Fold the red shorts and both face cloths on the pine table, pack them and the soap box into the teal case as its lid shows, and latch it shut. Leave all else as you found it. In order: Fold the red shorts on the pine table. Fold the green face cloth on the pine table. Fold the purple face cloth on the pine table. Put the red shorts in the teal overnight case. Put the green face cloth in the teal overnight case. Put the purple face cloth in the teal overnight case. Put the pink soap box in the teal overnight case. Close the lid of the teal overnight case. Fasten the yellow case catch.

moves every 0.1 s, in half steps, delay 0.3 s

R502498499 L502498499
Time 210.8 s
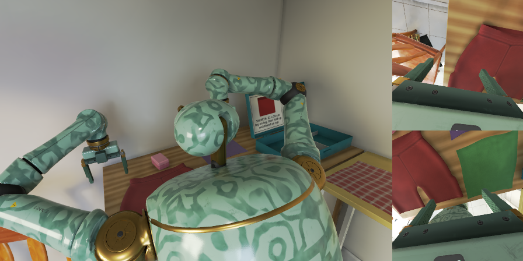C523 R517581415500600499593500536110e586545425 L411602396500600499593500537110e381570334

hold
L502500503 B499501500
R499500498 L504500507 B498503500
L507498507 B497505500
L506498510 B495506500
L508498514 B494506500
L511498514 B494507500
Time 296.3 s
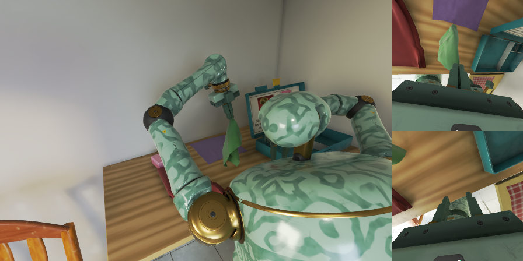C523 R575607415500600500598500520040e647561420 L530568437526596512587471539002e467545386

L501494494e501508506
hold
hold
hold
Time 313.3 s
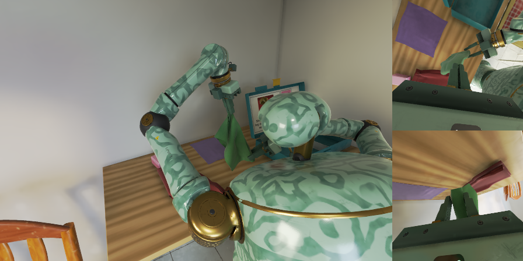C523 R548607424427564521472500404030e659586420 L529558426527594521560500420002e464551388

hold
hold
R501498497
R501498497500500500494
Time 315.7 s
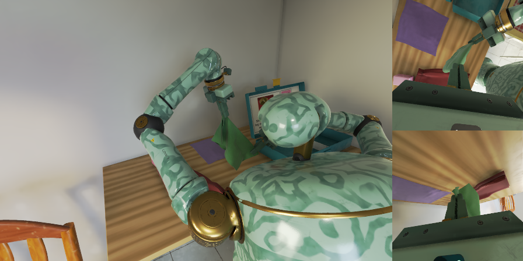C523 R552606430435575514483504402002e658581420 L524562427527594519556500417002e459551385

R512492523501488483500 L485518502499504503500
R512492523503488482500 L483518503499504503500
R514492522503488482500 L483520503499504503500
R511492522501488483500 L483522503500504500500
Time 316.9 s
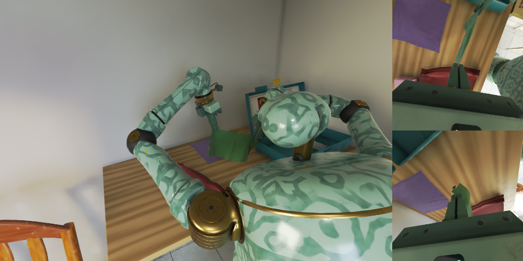C523 R559601445465594502514507401002e645565422 L514576430526596515549500413002e451563385

R505492520503488482500 L490528504499502503500
R504492518504488483500 L493530504499502503500
R503492517502490485500 L493528504499504503500
R503492517501490486500 L493528504499504503500
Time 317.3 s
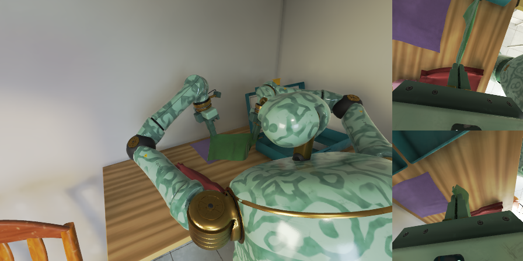C523 R560599450479598499526505403002e638560423 L511584431526596513546500411002e450569386

R503492517502490487500 L494526506499502503500
R503494517503492486500 L493524504499504503500
R504494514503492486500 L495524503
R503492512503492489500 L495524503499502503500
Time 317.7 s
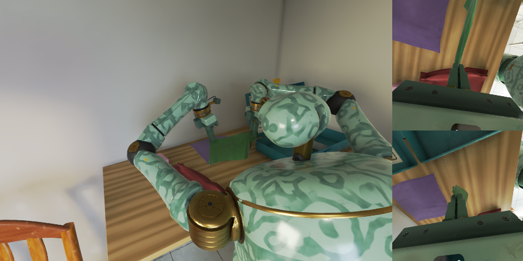C523 R560597454489599499534503406002e630555422 L510591433525596512544500410002e449574387

R503492512501492490500 L495520503
L496510500
hold
hold
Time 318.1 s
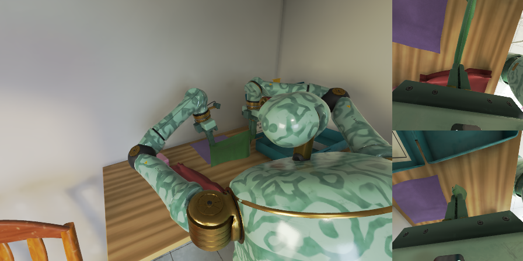C523 R560596456498600499540500409002e623552421 L510596434525596511542500409002e448578387

L496500498
hold
hold
hold
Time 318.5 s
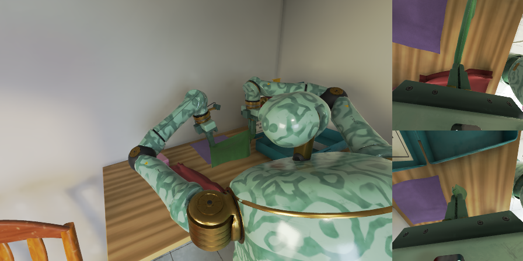C523 R559596457500600499542499409002e621551421 L510597434525596511542500409002e448579387

hold
hold
R504498502502502499500
R504500502504500495500
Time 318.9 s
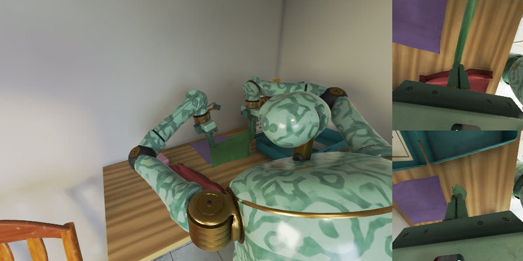C523 R559596457500600499542499409002e621551421 L510597434525596511542500409002e448580387

R506500501505500490500
R506500501506500487500 L497498499
R504500502508500486500
R503502501509502485500 L499500498
R502502499508502483500 L499500498499500503500
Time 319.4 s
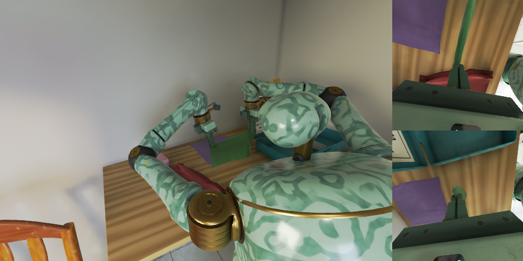C523 R559596457505600501542499409002e619550420 L510597434525596511542500409002e448580387

R503500501508500483500
R503500501508500483500
R502500499508500483500
R500500500508500486500 L501500497
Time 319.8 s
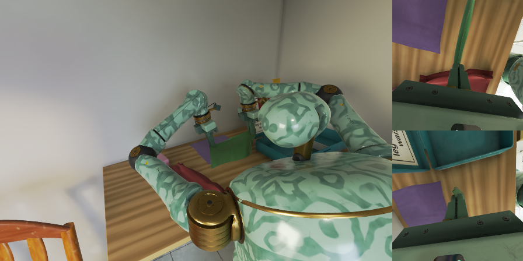C523 R559597457515599506541500409002e614548419 L510597435525596511542500409002e449579388

R500502500506500487500
R502502499507500489500 L502498499
R502500499505500492500
R502498499
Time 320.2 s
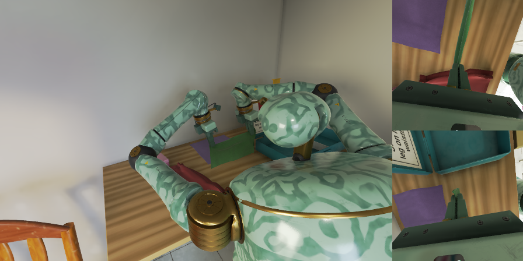C523 R559597457527596512541500409002e609546417 L510598435524596511542500409002e449579388

hold
hold
hold
R500500507 L499500506
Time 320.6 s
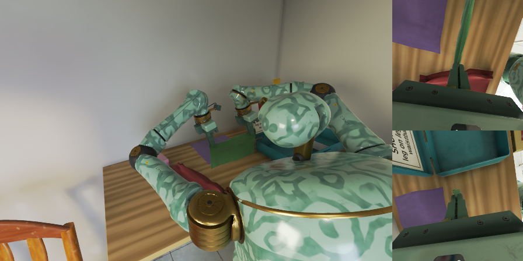C523 R559597457531594514541500409002e606545416 L510598435524596511542500409002e449579388

R499502514 L498504515
R498506520 L496506521
R499504522 L496506521
R500504523 L496506521
R500508523 L497508523e512514512
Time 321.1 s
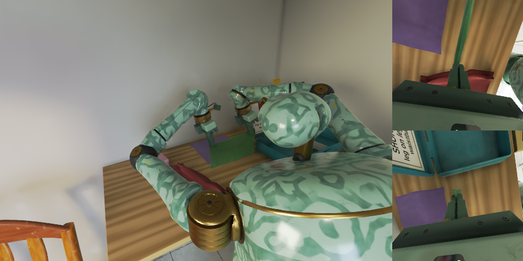C523 R559597459531594514541500409002e605546416 L510598436524596511542500409002e450580389

R501510525 L500510523e516516514
R503512524 L502514522
R508516516 L503518517501500502500
R510522508503498501500 L505522509504500502500
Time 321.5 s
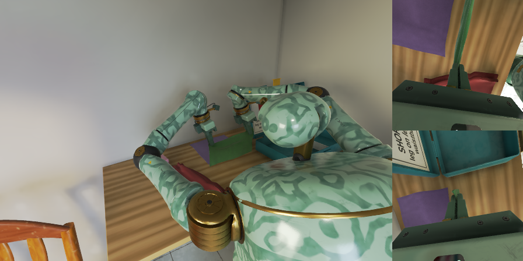C523 R559599464531594514541500409002e602549417 L509600442524596511542500409002e452582391

R511522495506498501500 L509522495
R514518484507500503500 L512520481504500502500
R514516477 L513516476505500504500
R515516474504500502500 L512516474505500504500
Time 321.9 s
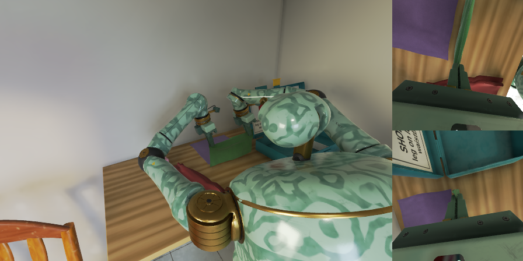C523 R560603468531594514541500409002e602551419 L510604446524597512542501409002e454585393

R514518473506500501500 L510518475505500504500
R512518474507500503500 L510518475505500504500
R513518476508500505500 L510520475506500506500
R513520476508500505500 L510520475507500507500
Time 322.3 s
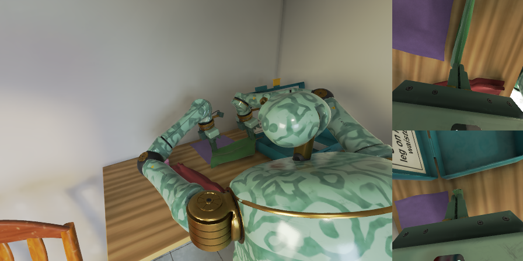C523 R562607464529594518541505409002e610551420 L513608441522597515542505409002e452588392

R512520474508500505500 L510520475506500510500
R510520475509500504500 L510520475506500510500
R511520477509500504500 L510520475508500509500
R510518475509500504500 L509522476508498509500
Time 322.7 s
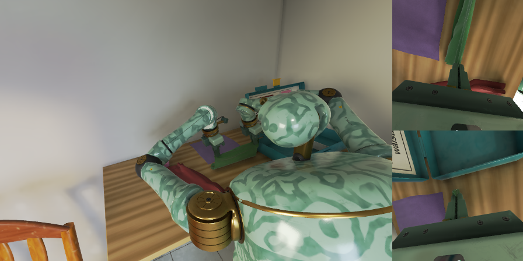C523 R565612459527593523541511410002e617552421 L516613436518596520542511410002e451591390

R510518475509500504500 L509520476505498509500
R510520475508500505500 L509518476505500509500e504508502
R511520477508500505500 L509518476507500507500
R510518478509500504500 L510520478509500506500
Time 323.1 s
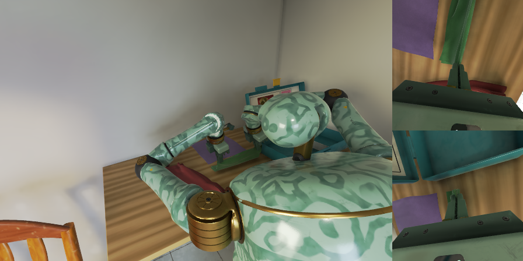C523 R567616455525592529541517410002e623553422 L518617432512596525541518411002e451591390

R510518478509500504500 L508518479509500506500
R510518478509500504500 L508518479508500505500
R511516479508500505500 L508516479508500505500
R511516479508500505500 L508516479508500505500
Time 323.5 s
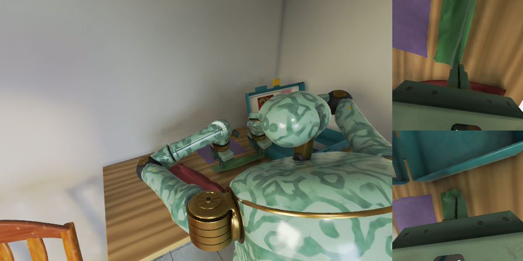C523 R569621449521591536540525412002e627555422 L520622427506595530540526412002e451593390

R509514480508500505500 L507516481507500503500
R509514480507500503500 L507516481507500503500
R508514483507500503500 L507514481507500503500
R508514483507500503500 L506512482507500503500
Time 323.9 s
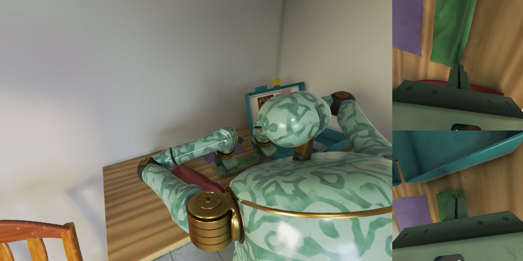C523 R571625445518589542539532414002e630556423 L522626422503593536539532414002e452594391

R507512484507500503500 L504512483507500503500
R506510487506500501500 L505510485507500503500
R505506492 L504506491
hold
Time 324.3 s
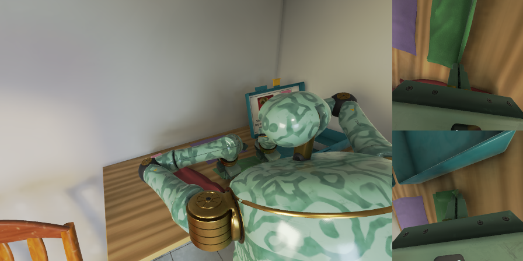C523 R573628441516587546538538416002e632558423 L523629419501591541538537416002e453595391

hold
hold
R505496490499502498518 L504496491498500501518
R510492482496502498521 L506494482496500500521
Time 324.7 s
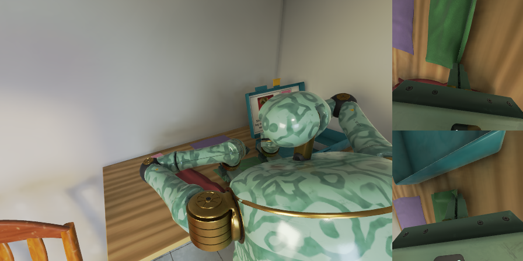C523 R574630440515586548538540417002e632558423 L524631417500590544538540417002e453595392

R509492480493500497500 L508492479493498497500
R507494481490500495500 L509494480490500495500
R507496484487500494500 L507496484487500494500
R506496487487500494504 L506496487487500494505e500506500
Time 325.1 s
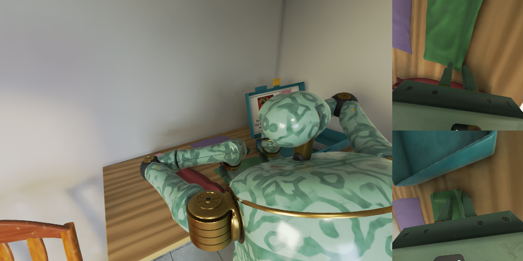C523 R575629437517587547538538416023e633557423 L525630415500591541538538416023e454594392

R504492491487500494500 L504492491487500494500
R501488494487500494503 L503490493485500495500
R502484496487500494500 L502484496485500495500
R503480498487500494500 L501478497487500494504
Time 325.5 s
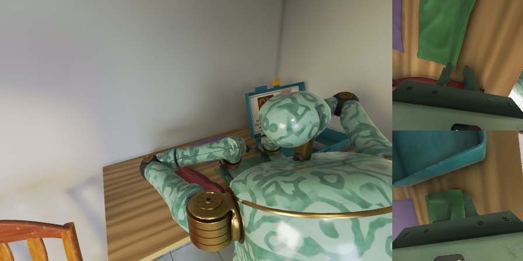C523 R576628434520590538540528413027e633557422 L527630411504594533540529413028e454593392

R502474499487500494500 L499474498487500494500
R498472501489500493504 L500474500488500496500
R498474501490500495500 L501474502490500495500
R499476503491500496500 L499476503492500495500
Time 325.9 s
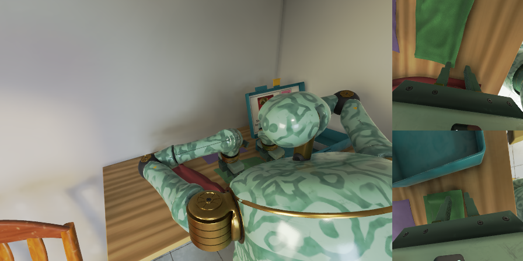C523 R577625434524592530541519411030e633555422 L527626411508597524541519411032e453591392

R498484501 L498484501496500498500
R500494500 L500494500497500499503
hold
hold
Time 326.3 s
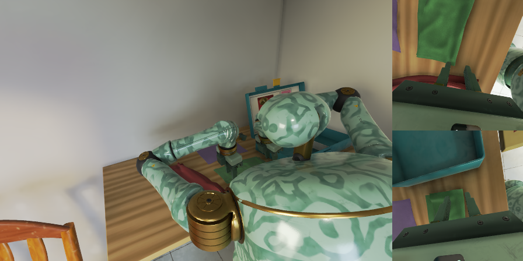C523 R576619434527594522541509409034e632552420 L527621412512598516541510409032e452588391

hold
hold
R501496494499492498500 L496494505500492500500
R502494492499482498500 L494492513497482499500
R503492489499478498500 L492490517496478500500
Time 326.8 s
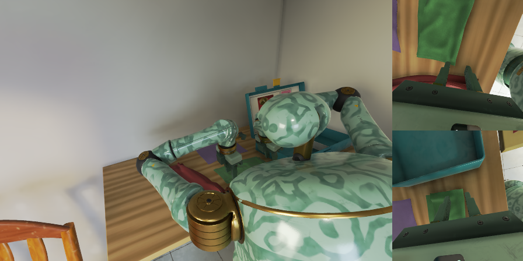C523 R576619434527594522541509409034e631552420 L527620412512598515541509409035e452587391

R502492487498476497500 L491490520496476500500
R500492488496474498500 L490490522496474500500
R499492487496474498503 L490490522494472501500e508488505
R500494488498472497500 L492492521494472501500e508486505
